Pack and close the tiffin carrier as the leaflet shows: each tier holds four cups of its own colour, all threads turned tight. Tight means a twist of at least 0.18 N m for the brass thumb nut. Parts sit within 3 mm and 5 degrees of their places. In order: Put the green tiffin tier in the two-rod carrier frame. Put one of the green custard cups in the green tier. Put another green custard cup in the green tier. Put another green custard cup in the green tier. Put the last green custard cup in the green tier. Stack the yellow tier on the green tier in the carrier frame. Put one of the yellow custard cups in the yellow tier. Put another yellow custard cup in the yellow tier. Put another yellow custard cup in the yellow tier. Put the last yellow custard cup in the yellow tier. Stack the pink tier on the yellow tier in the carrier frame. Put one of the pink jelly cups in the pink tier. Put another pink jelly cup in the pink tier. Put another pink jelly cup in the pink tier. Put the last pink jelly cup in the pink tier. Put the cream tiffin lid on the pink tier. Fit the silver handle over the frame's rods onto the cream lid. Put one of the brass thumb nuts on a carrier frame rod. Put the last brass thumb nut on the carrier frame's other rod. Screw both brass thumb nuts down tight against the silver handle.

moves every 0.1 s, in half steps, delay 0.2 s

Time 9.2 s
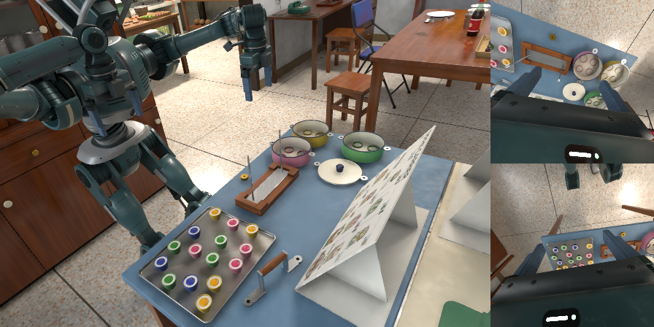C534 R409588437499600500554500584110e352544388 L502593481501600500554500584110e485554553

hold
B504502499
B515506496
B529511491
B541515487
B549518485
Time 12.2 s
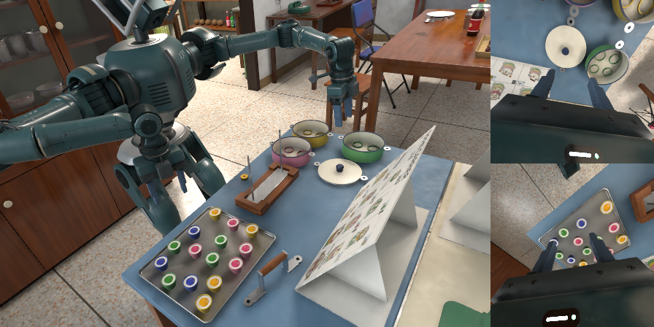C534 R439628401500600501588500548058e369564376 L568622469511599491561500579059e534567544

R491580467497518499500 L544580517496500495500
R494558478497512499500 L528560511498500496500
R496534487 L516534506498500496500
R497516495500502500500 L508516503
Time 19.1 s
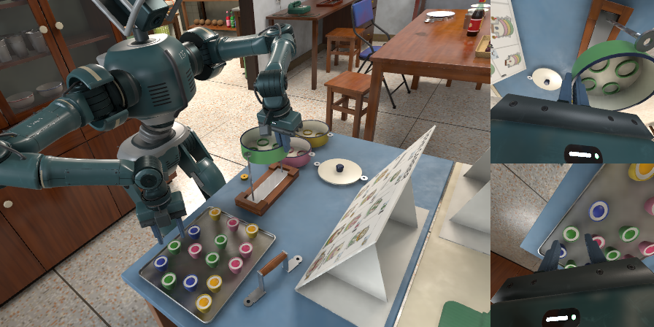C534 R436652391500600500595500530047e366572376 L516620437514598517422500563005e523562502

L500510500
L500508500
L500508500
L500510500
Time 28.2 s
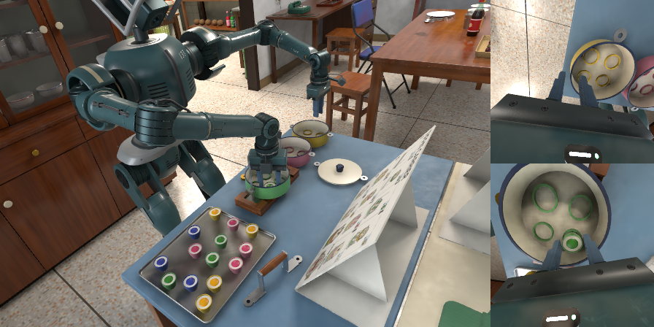C534 R503655440499600501598501482042e445572400 L560646535500600499439499421027e514575594

R500418500
R500398500
R498390501500500500505
R496390495
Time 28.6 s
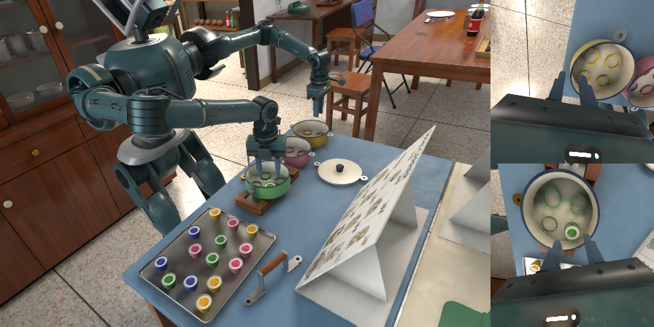C534 R503641439500600501598501482042e444565399 L560646535500600499439499421027e514575594

R490402489
R481426478
R470454465
R459486451500502500500e453486467
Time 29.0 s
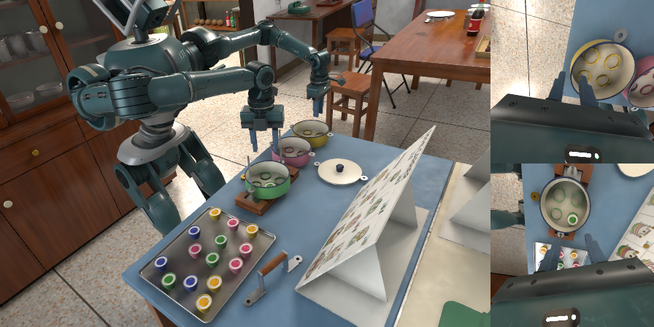C534 R502618438500600501598500482047e439554398 L560646535500600499439499421027e514575594

R452510441
R446534433501502502500
R442554430
R441568428498502501500
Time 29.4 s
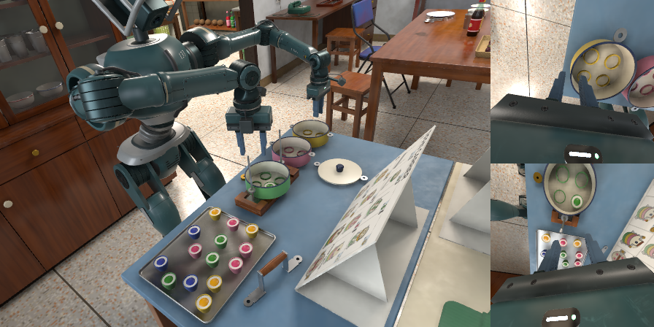C534 R493616426500600501598500481047e429551390 L560646535500600499439499421027e514575594

R441576428
R442582430500502500500e436532468
R444582429e439534474
R447576436
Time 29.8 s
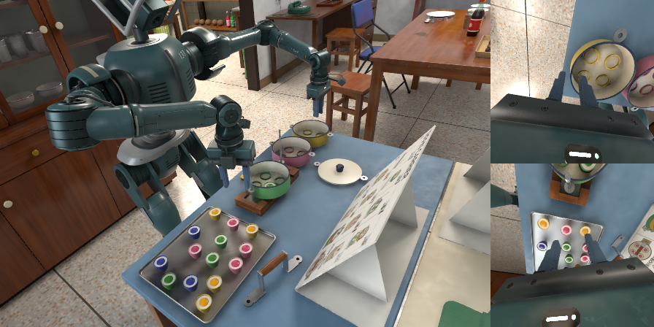C534 R480631410500600501598500479047e415558380 L560646535500600499439499421027e514575594

R454568446
R467554458498502501500
R477538471
R486522485
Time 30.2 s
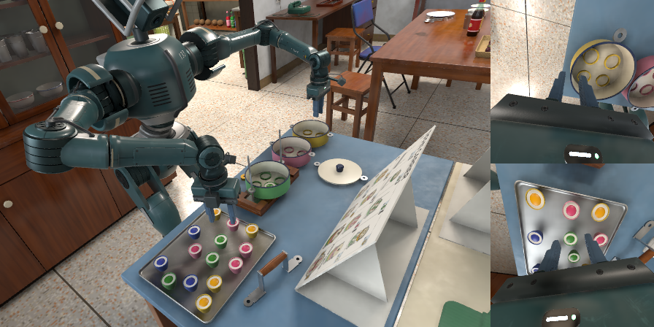C534 R469648397500600501598501479047e402566375 L560646535500600499439499421027e514575594

R494510492500500500500
hold
hold
hold
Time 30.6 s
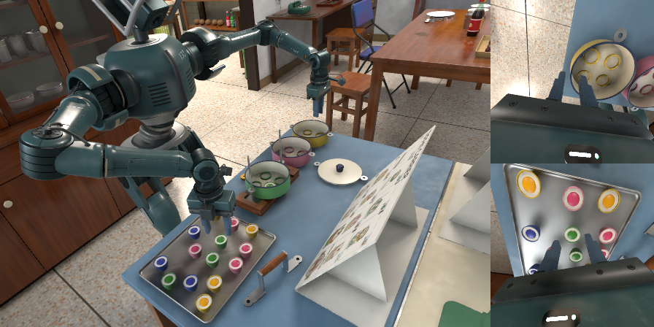C534 R467652394500600501598501478047e399568375 L560646535500600499439499421027e514575594

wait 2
R500504500
R500510500
R501520502
R501528502
R500532500
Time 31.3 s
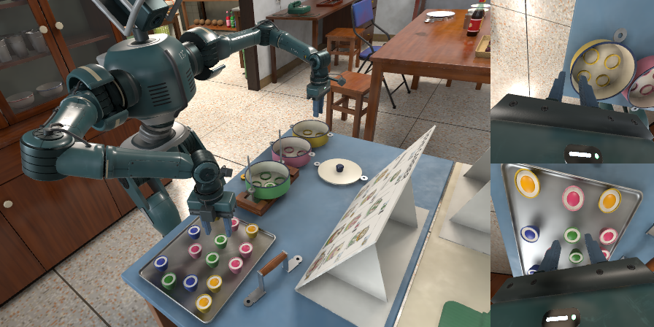C534 R467653394500600501598501478047e400569375 L560646535500600499439499421027e514575594

R499530498
R498522501
R500512500500500500484
R500506500
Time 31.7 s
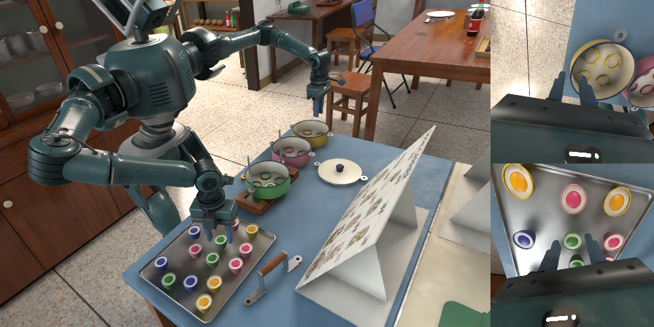C534 R466660394499600501598501478047e401572375 L560646535500600499439499421027e514575594

hold
hold
hold
hold
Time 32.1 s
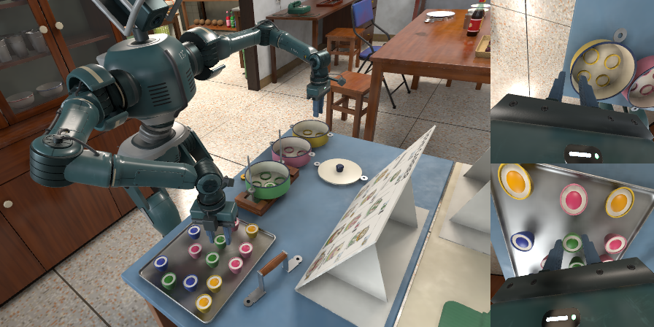C534 R467661394499600501598501478035e402573375 L560646535500600499439499421027e514575594

R500486500500500500495
R500470500
R500442500e491468500
R499416503
R503398512
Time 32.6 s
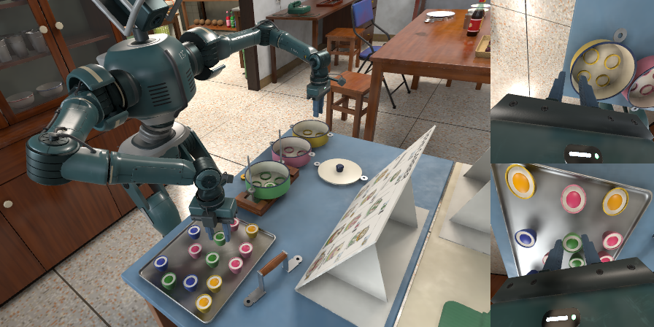C534 R466656394499600501598501478035e401572375 L560646535500600499439499421027e514575594

R505390524
R512384548
R518388571500498500500e527440518
R528406591
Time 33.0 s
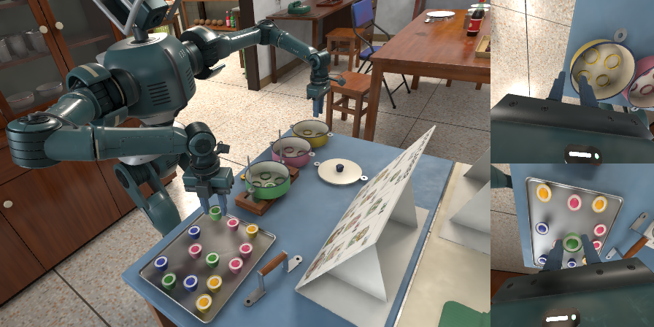C534 R467633398500600501598500478035e397562375 L560646535500600499439499421027e514574594

R536426603501498502500
R542452606
R548478606
R554498603502498499500e589484546
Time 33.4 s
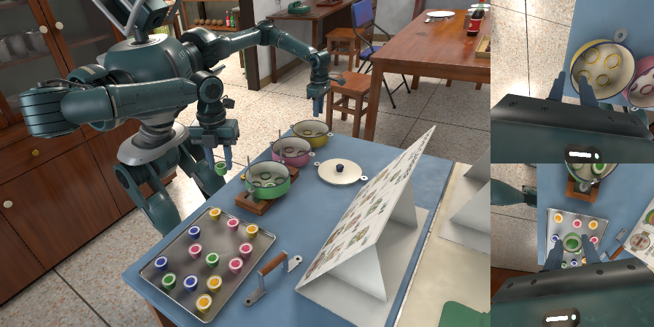C534 R474614418499600500598501480035e407550380 L560646535500600499439499421027e514575594

R559514600e592492554
R566538597e597510560
R568564592502498499500e597530564
R564584578
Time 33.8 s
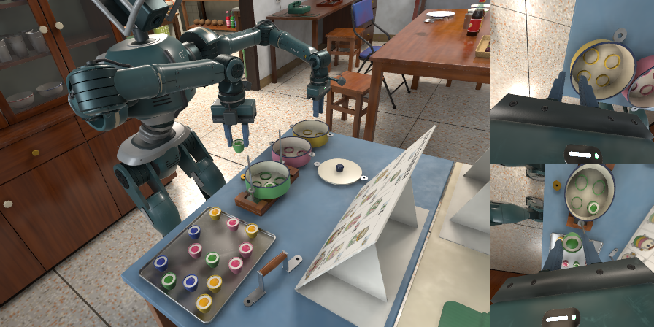C534 R486615441499600501598501480035e427546391 L560646535500600499439499421027e514575594

R556590562499498498500
R541578540
R526560521
R512538507501500497500
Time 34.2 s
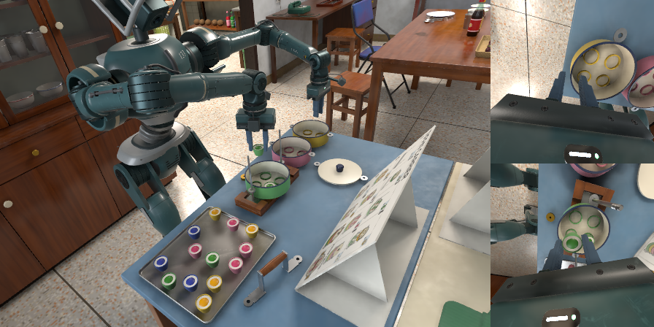C534 R498632458498600500598502482035e446555405 L561646535500600499439499421027e514575594

R505520502
hold
hold
hold
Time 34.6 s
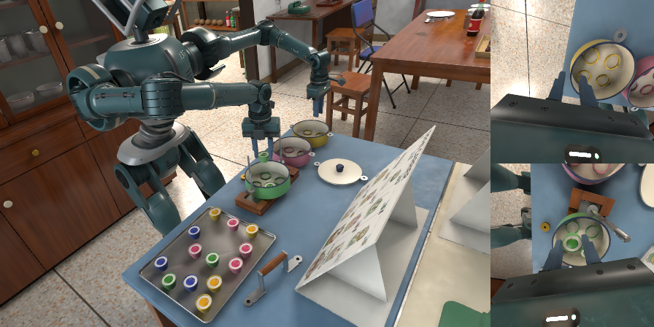C534 R501639460499600501598501482035e450561408 L560646535500600499439499421027e514575594

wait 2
R500504500
R500510500
R500522500
R500532500
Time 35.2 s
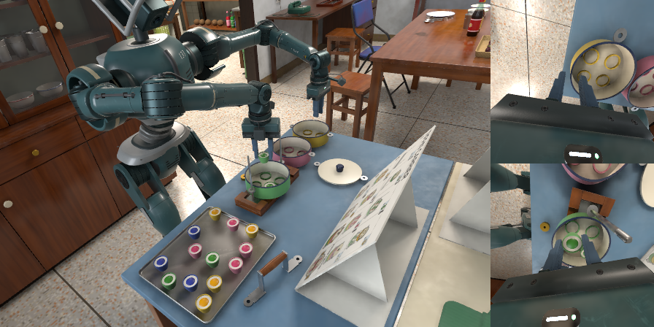C534 R501640459499600501598501482035e450561408 L560646535500600499439499421027e514575594

R500542500
R499550498
R499546498
R500538500
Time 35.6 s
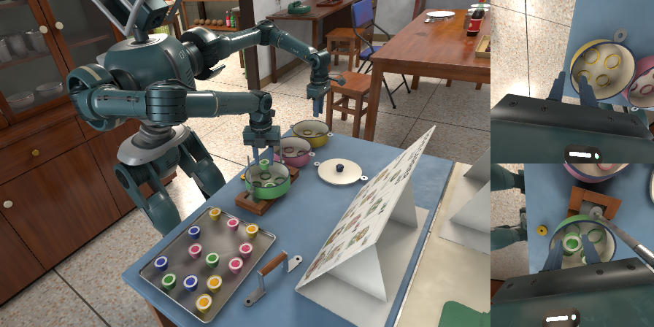C534 R500648459499600501598501482035e451565409 L560646535500600499439499421027e514575594

R502524499
R500514500
hold
R500500500500498500510
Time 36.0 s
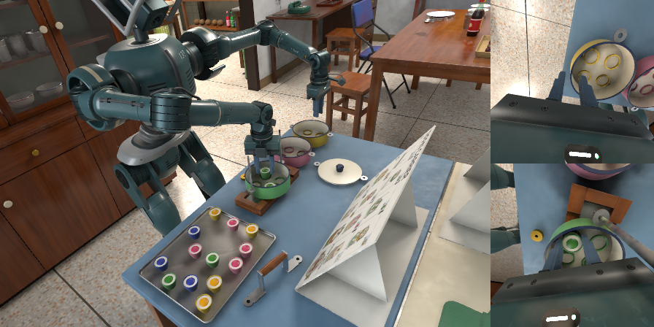C534 R501655459499600501598501482035e452570409 L560646535500600499439499421027e514575594

R500500500500498500507
hold
hold
hold
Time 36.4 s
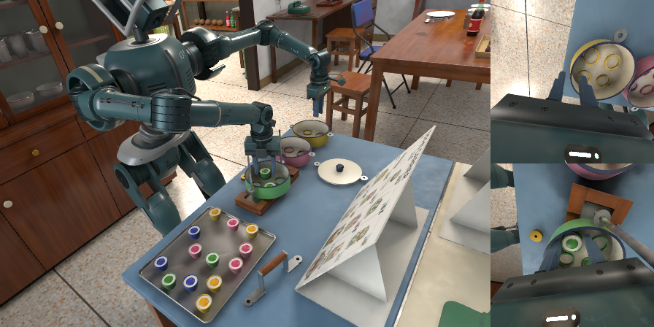C534 R501655459499600501598501483042e452570409 L560646535500600499439499421027e514575594

hold
R500486500
R500468500
R500442500
R500418500500502500500
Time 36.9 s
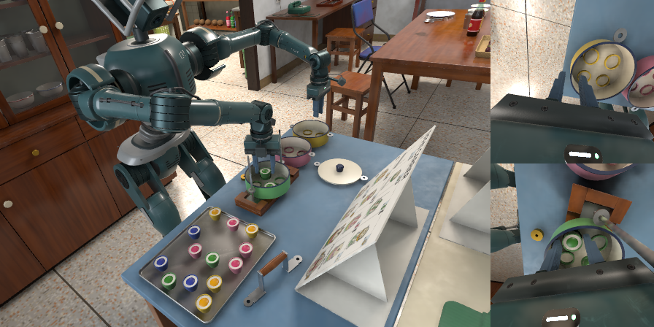C534 R500653459499600501598501483042e452570409 L560646535500600499439499421027e514575594

R494398492e482438491
R487390482500504500505e473432484
R475392466500508500500
R462402447501512502500
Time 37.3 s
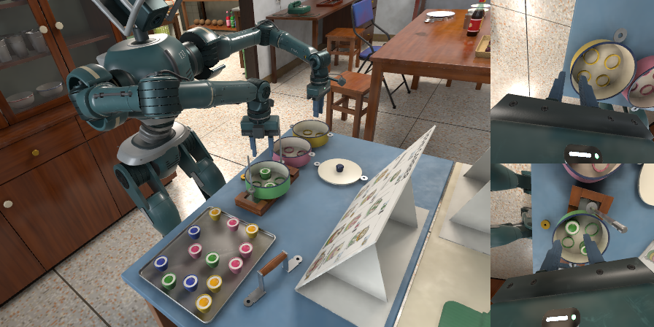C534 R500634458500600501598500482042e449559407 L561646535500600499439499421027e514575594

R448426429501516502500
R441456418500518500500
R438486412500520500500
R436508409501522502500
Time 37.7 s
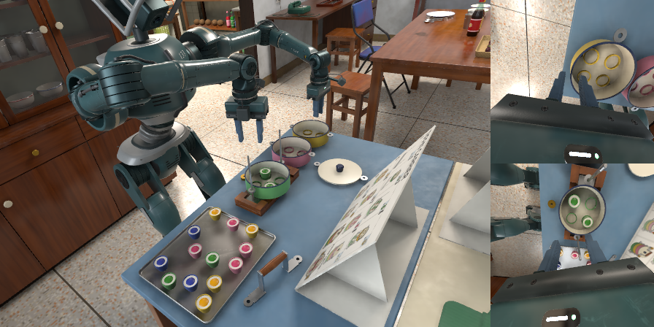C534 R491615445500600501596500472047e437548398 L560646535500600499439499421027e514575594

R435526407499522503500e413510448
R435538407499520503500e412516456
R436546409500520500500e412528460
R436554409500522500500e410532465
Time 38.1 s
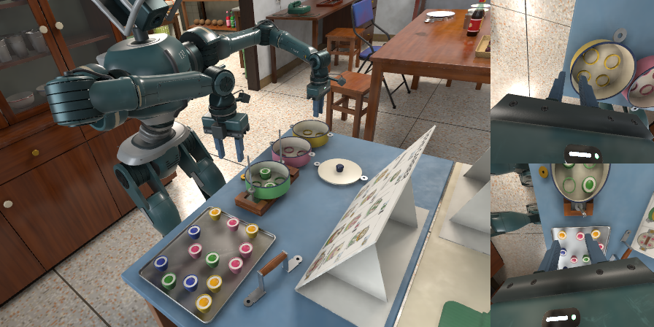C534 R477618425500600501590501456047e417548385 L560646535500600499439499421027e514575594

R435558407498522501500
R436560409498520501500
R435560409501520502500
R434560408500520500500
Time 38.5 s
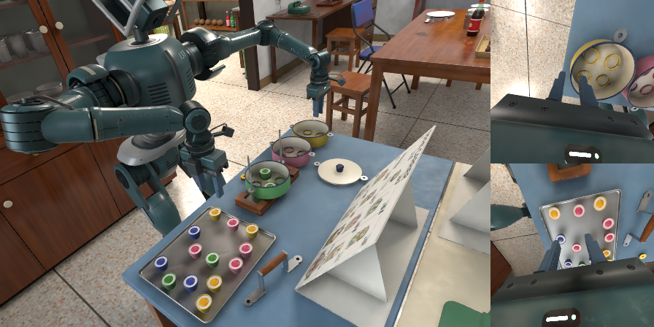C534 R463630404500600501582500442047e398555376 L560646535500600499439499421027e514575594

R435558407498520501500
R436556409498522501500e437526503
R439550414500520500500e445520506
R445540422500518500500
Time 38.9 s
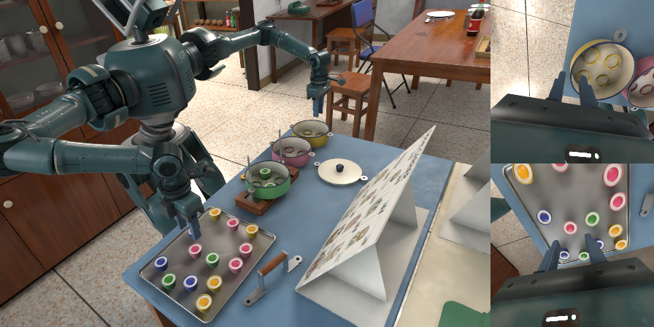C534 R449643384500600501572501430047e379564374 L560646535500600499439499421027e514575594

R457530438498514501500
R470520457498510501500
R482510476
R492504488500502500500
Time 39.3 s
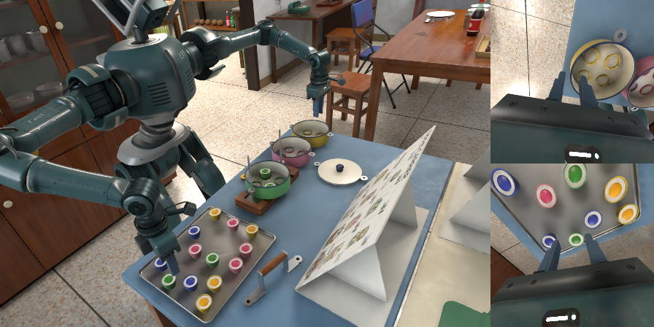C534 R438651368500600501563501422047e369568376 L560646535500600499439499421027e514575594

hold
R500500500
hold
hold
hold
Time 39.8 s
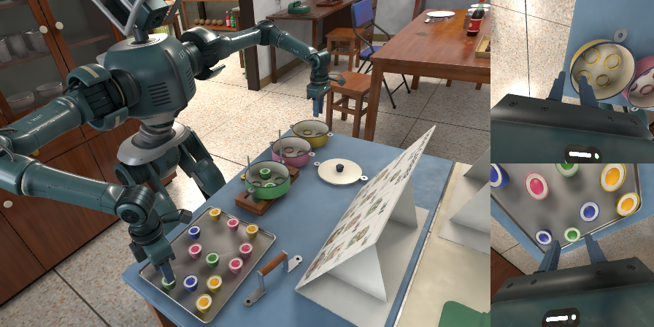C534 R436652366500600501561501421047e367569376 L560646535500600499439499421027e514575594

R502502499
R503508501
R501520502e504512498
R498528501498502501500e504514498
R500532500e505514497
R500530500500500500500e510508497
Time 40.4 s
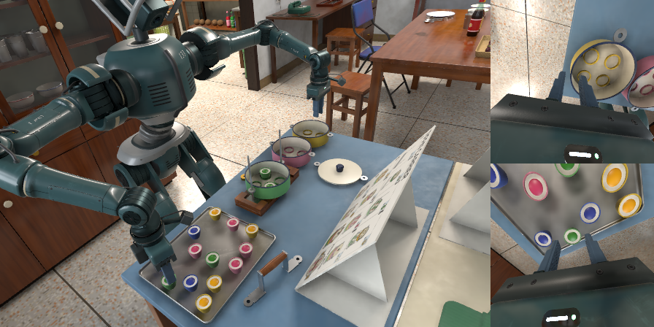C534 R437654366500600501561501421047e368570376 L560646535500600499439499421027e514575594

R500522500e504506498
R502510499500500500484e502504499
R500504500e500502500
Re500500500
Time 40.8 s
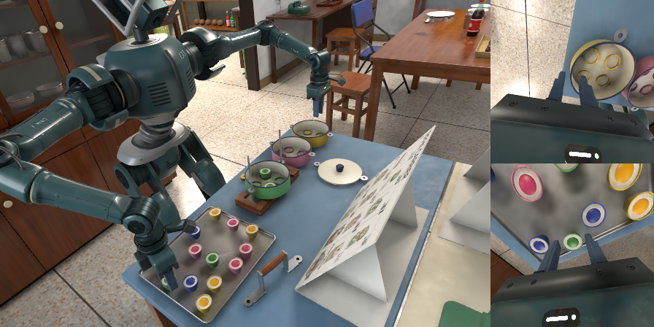C534 R437660366500600500561501421047e369573375 L560646535500600499439499421027e514575594

hold
hold
R500500500500500500494
hold
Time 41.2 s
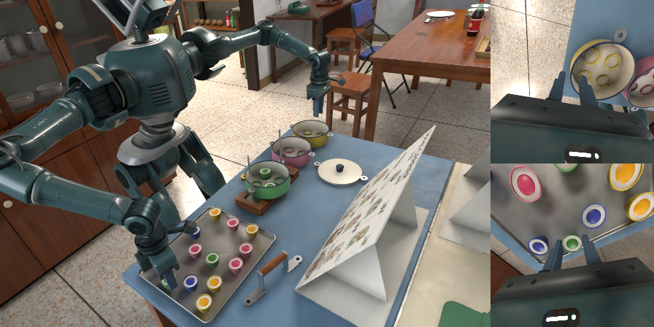C534 R437661366499600500561501421036e370573375 L560646535500600499439499421027e514575594

hold
R500496500
R500492500
R500482500
R501472502
R507462510
R515452522
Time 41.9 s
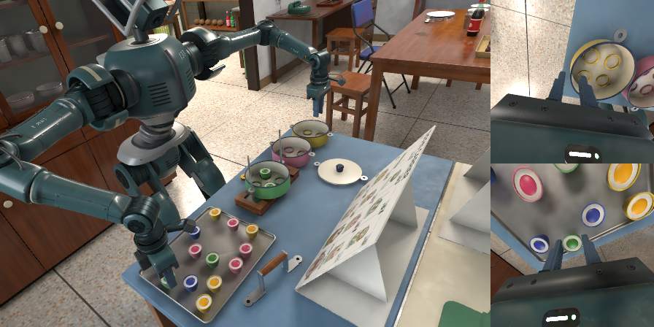C534 R437659366499600500561501421036e369572375 L560646535500600499439499421027e514575594

R529442542500504500500
R544434563500506500500e522474496
R557432582500506500500e546464494
R565432593500506500500
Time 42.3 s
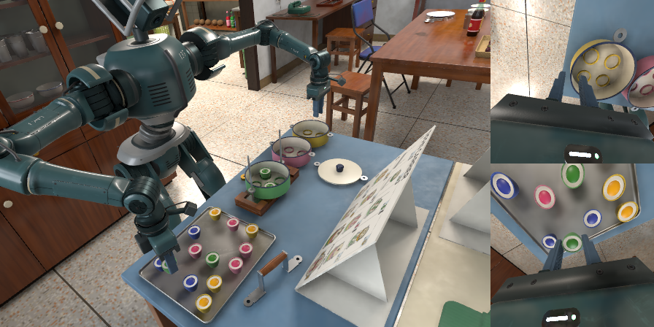C534 R440648371500600500560500420036e369570375 L560646535500600499439499421027e514575594

R569432598502506499500
R571430601503508501500
R569430602501508502500
R569432602500506500500e595452517
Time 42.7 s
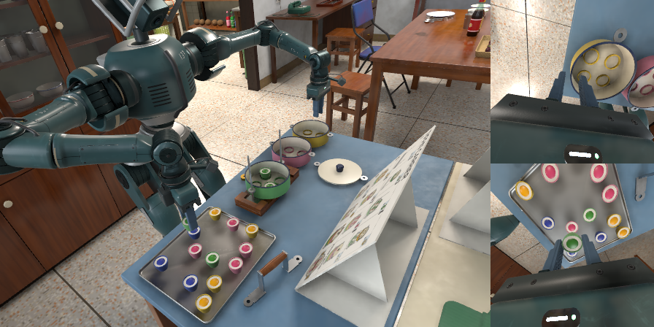C534 R454633391500600500556500417036e382562374 L560646535500600499439499421027e514575594

R570438600502508499500e597450527
R570444600502508499500
R571454601502508499500
R571466601502506499500
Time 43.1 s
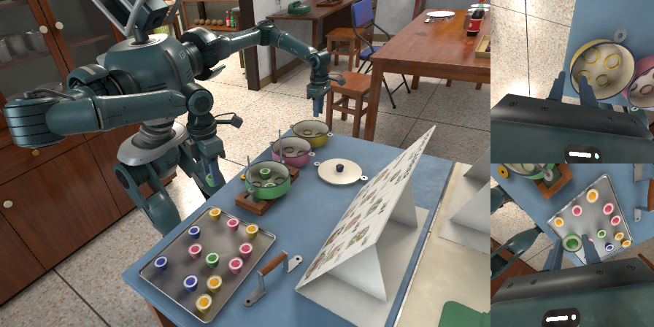C534 R469618413499600500551501414036e403552378 L560646535500600499439499421027e514575594

R568486596500506500500
R562512588499506498500e587492556
R549544570501506497500e571510546
R537572549e556528533
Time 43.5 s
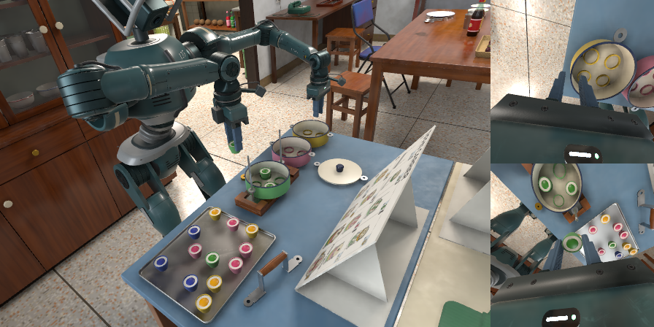C534 R484611435499600500546501411036e425546390 L560646535500600499439499421027e514575594

R522590527502502499500
R511594513
R504580503
R500560500
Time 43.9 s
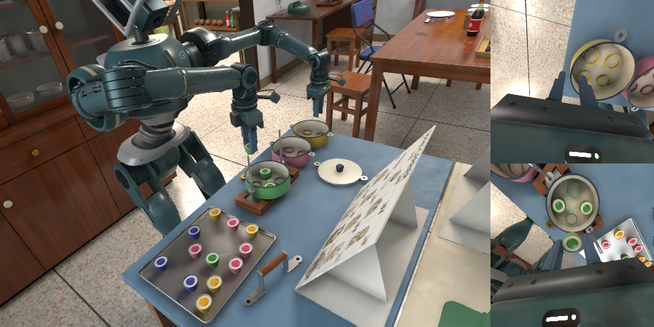C534 R492625448499600501543501410036e438551398 L560646535500600499439499421027e514575594

R499536498
R499518498
hold
hold
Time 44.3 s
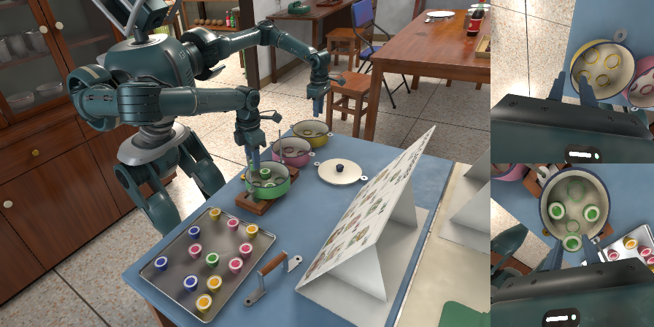C534 R492638448499600501543501410036e441558398 L560646535500600499439499421027e514575594

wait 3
R500504500
R502508499
R502520499
R500534500
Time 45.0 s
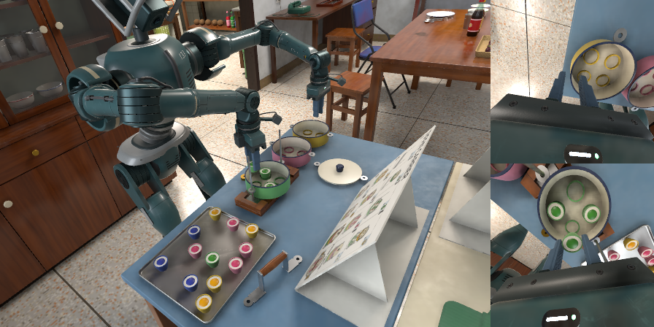C534 R492639448499600501543501410036e441559398 L560646535500600499439499421027e514575594

R500544500
R500548500
R500546500
R500538500
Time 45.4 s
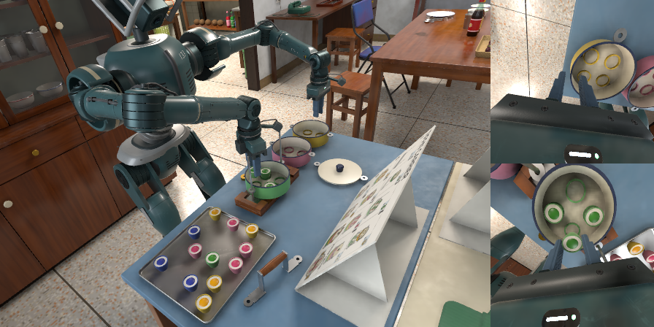C534 R492646448499600501543501410036e443563398 L560646535500600499439499421027e514575594

R500524500
R500512500
R502504499
R500502500498500501510
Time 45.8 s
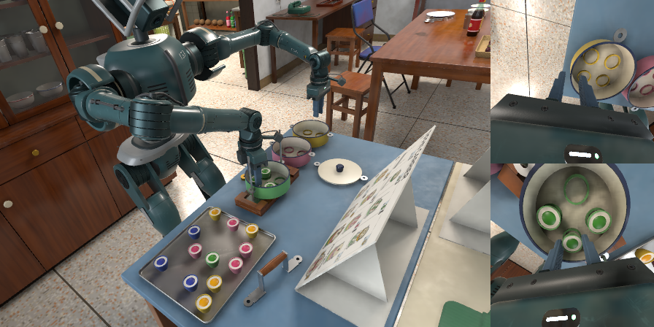C534 R492654448499600501543501410036e444568399 L560646535500600499439499421027e514575594

R500500500498500501506
hold
hold
hold
